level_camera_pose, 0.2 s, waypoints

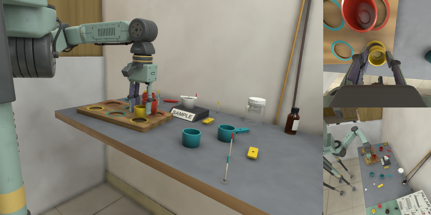R -57 210 723, 0 100 0, 83 0 -55, 45. Base. Camera 273, 2 27 96, 100 -6 0
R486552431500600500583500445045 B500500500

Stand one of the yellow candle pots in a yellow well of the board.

R485553431500600500583500445039
